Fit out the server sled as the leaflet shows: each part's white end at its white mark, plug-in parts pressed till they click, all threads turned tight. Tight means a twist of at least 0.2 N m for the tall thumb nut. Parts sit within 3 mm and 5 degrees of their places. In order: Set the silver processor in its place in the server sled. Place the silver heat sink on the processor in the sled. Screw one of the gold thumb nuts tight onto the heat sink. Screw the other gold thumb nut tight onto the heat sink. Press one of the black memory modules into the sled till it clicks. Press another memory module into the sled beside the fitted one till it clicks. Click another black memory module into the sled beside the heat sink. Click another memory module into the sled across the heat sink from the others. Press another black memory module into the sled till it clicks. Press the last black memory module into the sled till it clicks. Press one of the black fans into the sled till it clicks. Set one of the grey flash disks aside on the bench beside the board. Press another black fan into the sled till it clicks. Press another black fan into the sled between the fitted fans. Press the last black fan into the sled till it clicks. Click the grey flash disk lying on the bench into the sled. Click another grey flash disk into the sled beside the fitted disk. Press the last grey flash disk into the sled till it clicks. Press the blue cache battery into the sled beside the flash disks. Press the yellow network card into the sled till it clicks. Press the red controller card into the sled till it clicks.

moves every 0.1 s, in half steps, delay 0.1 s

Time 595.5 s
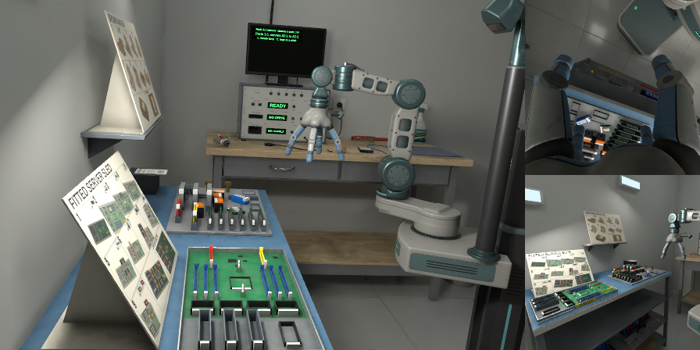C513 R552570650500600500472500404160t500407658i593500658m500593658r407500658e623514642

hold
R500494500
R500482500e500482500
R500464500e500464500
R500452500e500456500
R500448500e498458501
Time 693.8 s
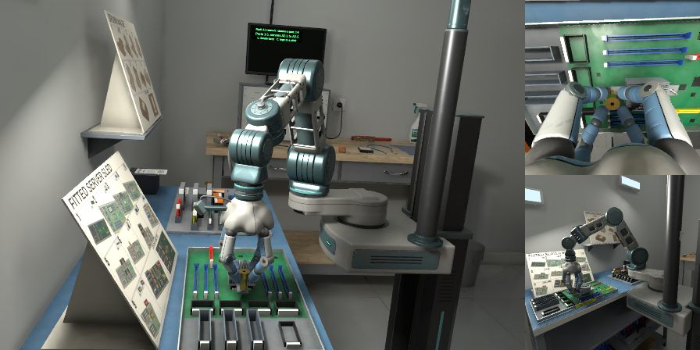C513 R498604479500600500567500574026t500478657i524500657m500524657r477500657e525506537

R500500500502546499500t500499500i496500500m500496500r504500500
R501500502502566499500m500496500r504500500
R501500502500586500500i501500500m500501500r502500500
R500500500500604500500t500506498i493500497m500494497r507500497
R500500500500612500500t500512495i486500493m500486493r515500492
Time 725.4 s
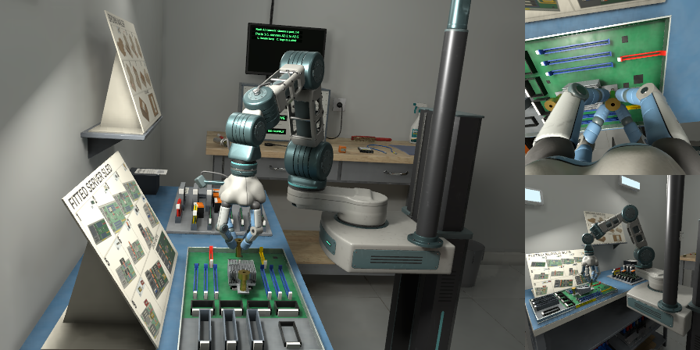C513 R494599510500600500573500568021t500480657i520500657m500520657r481500657e527500564

R502502501m502485492
R504504501500498500500i485500493m502485493r513500494
R504504501m502485493
R502506501502500499500m502485493
R501508502m502484492
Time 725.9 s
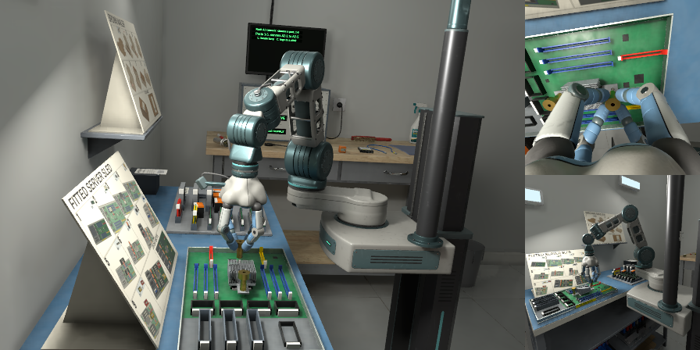C513 R495600510500600500573500569021t500480657i520500657m500520657r480500657e527500564

R500510500m502484492
R500510500m502484492
R500510500m502484492
R500508500m502484492
R500508500m502484492
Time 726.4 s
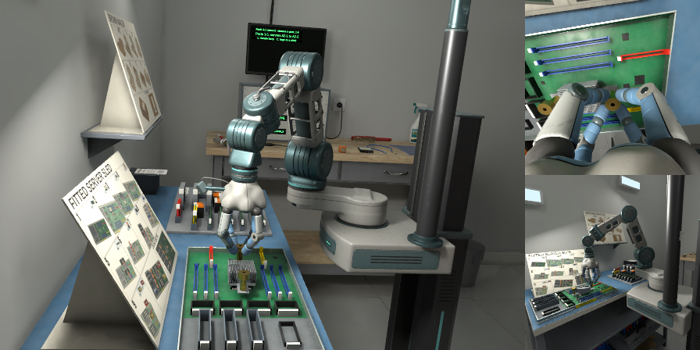C513 R495603510500600501573500569021t500480657i520500657m500520657r480500657e527501563

R500506500i484500492m502483492r515500493
R500504500t500511495i481500490m502481490r517500491
R500504500t500512494i479500489m502479489r519500490
R500504500t500513494m502478488
R500504500m502478488
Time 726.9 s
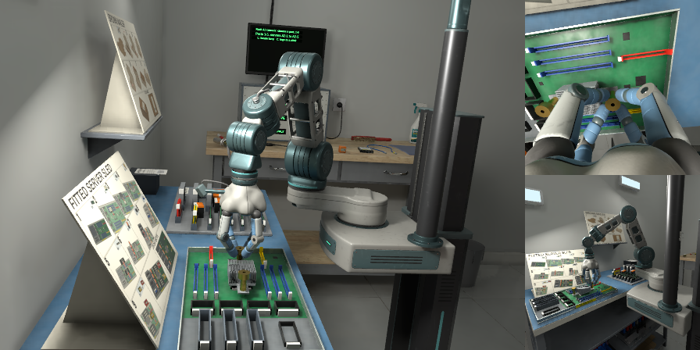C513 R495604510500600501573500569020t500481657i520500657m500520657r481500657e526501562

R500500500m502478488
Rm502479488r519500490
Rm502479488
Rm502479488
Rm502479489
Rm502479489
Rm502479489
R500500500500508500500m502479489
R500500500500520500500m502479488
R500500500500544500500m502479489
R500500500500568500500m502479489
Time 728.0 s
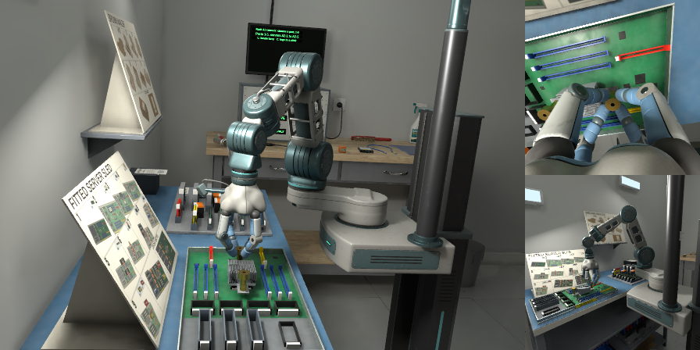C513 R495604510500600501583500556020t500481657i520500657m500520657r481500657e526501562

R500500500500590500500m502479489
R500500500500606500500m502479489
R500500500500614500500m502479489
R500500500500618500500m502479489
R500500500500618500500m503479489
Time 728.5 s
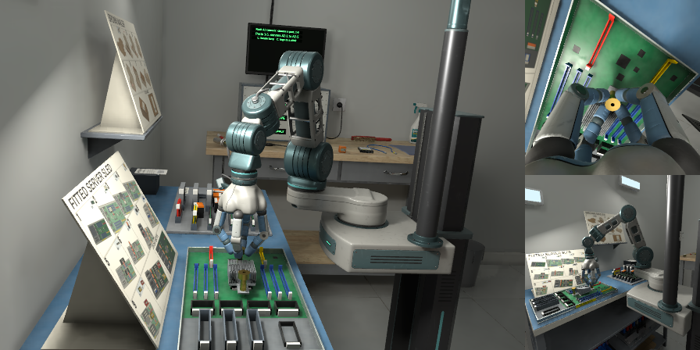C513 R495604510500600500593500463020t500481657i520500657m500520657r481500657e527500561

R500500500500616500500m503479489
R500500500500616500500m503479489
R500500500500618500500m503479489
R500500500500618500500m503479489
R500500500500618500500m503479489
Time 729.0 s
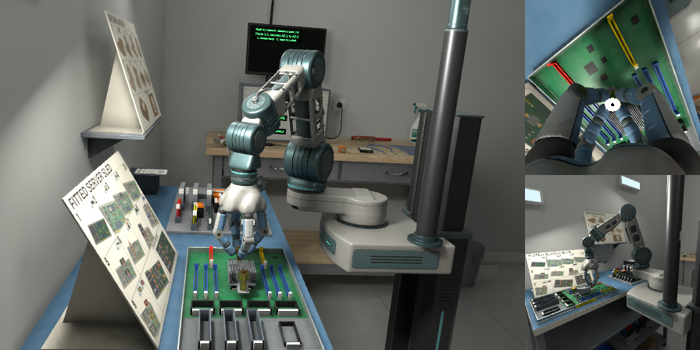C513 R495604510500600500522500402020t500481657i520500657m500520657r481500657e527499561

R500500500500618500500m503479489
R500500500502616499500m503479489
R500500500502616499500m503479489
R500500500500616500500m503479489
R500498500501618502500m503479489e502500499
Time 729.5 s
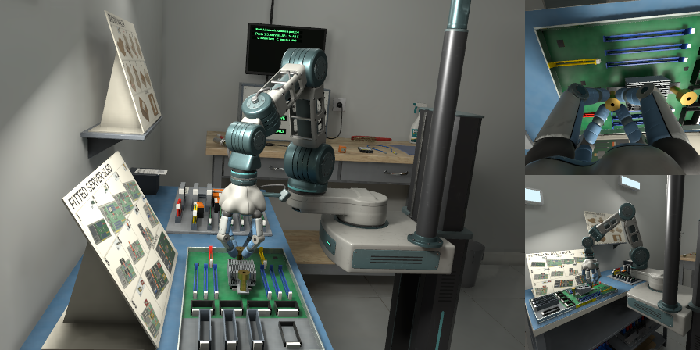C513 R495604510501600500417501444020t500481657i520500657m500520657r481500657e529498558

R500498500501618502500m503479489
R500500500500616500500m503479489
R500500500500616500500m503479489
R500498500500618500500m503479489
R500498500501618502500t501513494m503479489
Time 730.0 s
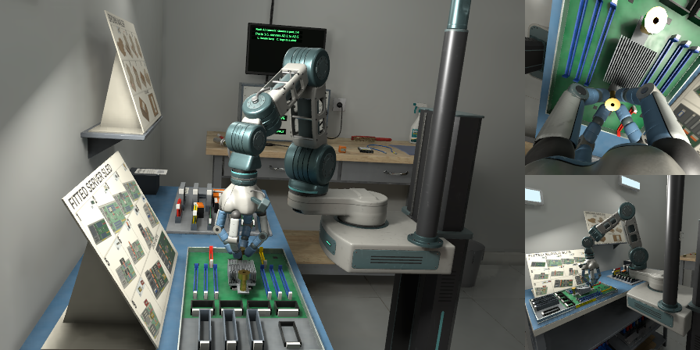C513 R495604510501600500412500547020t500481657i520500657m500520657r481500657e530498557

R500498500501616502500t501513494m503479489
R500498500500616500500t501513494m503479489
R498498501500618500500m503479489
R498498501501618502500m503479489
R500498500501618502500t501513494m503479489
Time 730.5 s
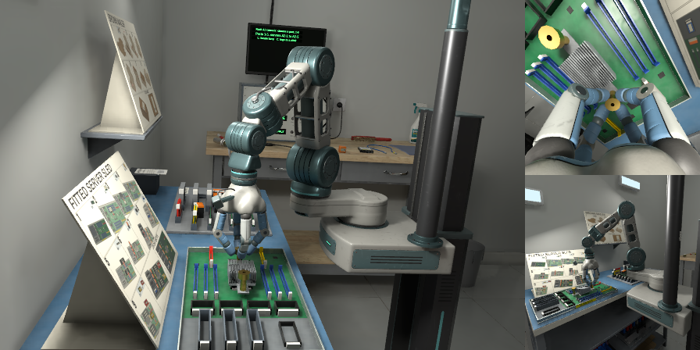C513 R495604510500600500501500600020t500481657i520500657m500520657r481500657e533497554

R500498500500614500500m503479489e507498494
R498498501500578500500m503479489
R498498501500532500500m503479489
Rm503479488
Rm503479488
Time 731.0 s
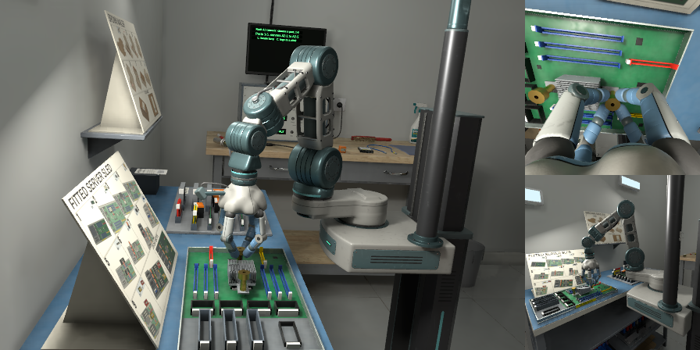C513 R495604510501600500555500584020t500481657i520500657m500520657r481500657e534497553

Rt501511495i482500490m503481490r517500491
Rt500504498i492500497m501492497r507500497
R500498500500494500500t500499500i501500500m500501500r499500500
R500498500500478500500t500497500i503500500m500503500r497500500
R500500500500458500500t500496500i505500500m500504500r496500500
R500500500500430500500t500495500i505500500m500505500r495500500
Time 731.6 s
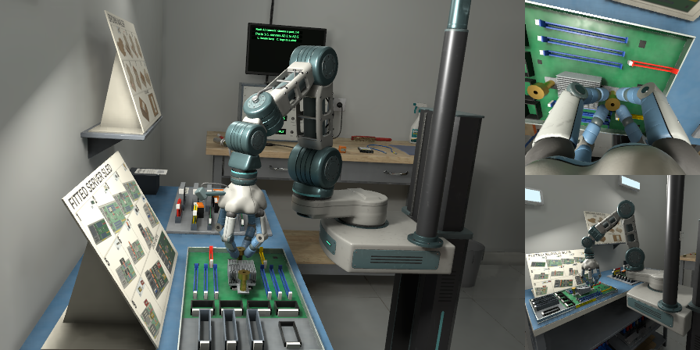C513 R495604510500600500540500592027t500477657i523500657m500523658r477500657e533497554

R501500502500404500500m500504500
R501500502500390500500m500502500
R500500500500388500500
R500500500500388500500
R500500500499388498500
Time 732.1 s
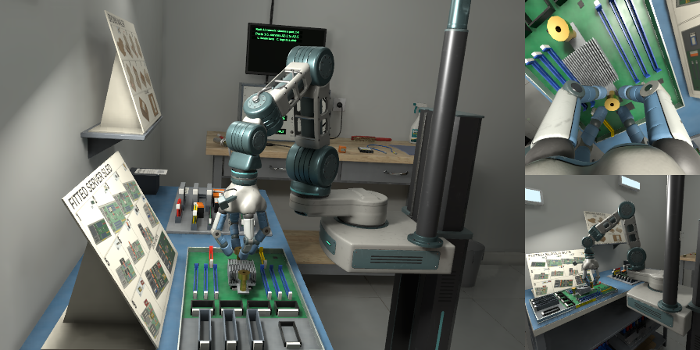C513 R495604510500600500447499585034t500474657i527500657m500526658r473500657e531497556

R501500502499388498500
R500500500500388500500
R500500500500388500500
R500500500500388500500
R500500500500388500500
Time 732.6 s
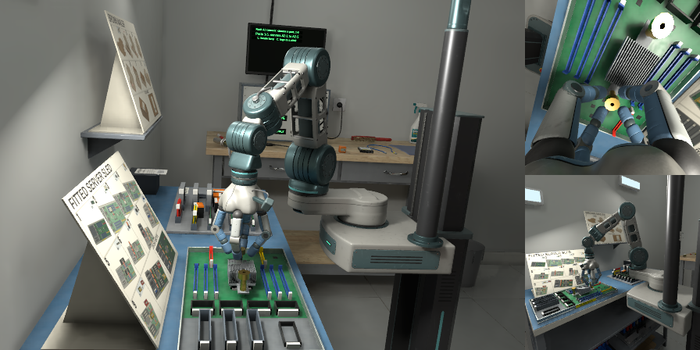C513 R495604510500600500400500497034t500474657i526500657m500526658r473500657e529498558

R500500500500388500500
R500500500499388498500
R500500500501388498500
R500500500500388500500
R500500500500388500500
